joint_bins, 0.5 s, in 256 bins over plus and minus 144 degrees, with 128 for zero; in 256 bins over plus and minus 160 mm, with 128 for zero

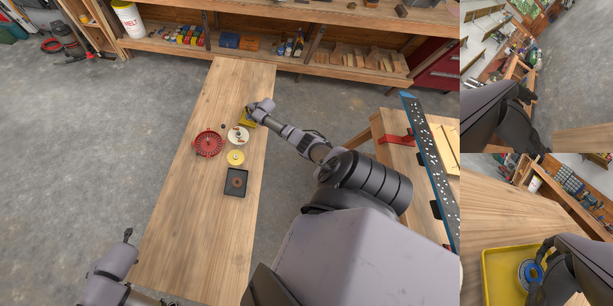R joints 2 41 66 26 -39 28, 433 -654 16, 0 0 -100, 83 -56 0, 17, tips 15 25 108, 23 68 109, 5 45 63, -12 43 56, -28 40 51. L joints 4 4 121 147 99 -150, 451 295 159, -10 21 -97, -69 -72 -9, 96, tips 15 12 123, 26 -105 124, 5 -106 125, -16 -106 122, -40 -102 103. Torso joints 621. Base. Camera 193 -50 831, 23 -34 -91, -83 -55 0

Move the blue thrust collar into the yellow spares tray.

128 128 128 128 128 128 47 127 122 130 128 134 130 128 128 128 128 128 128 128 128 128 128 128 128 128 128 128 255 128 128 128 128 128 128 128 128 128 128 128 128 128 128 128 128 128 128 128
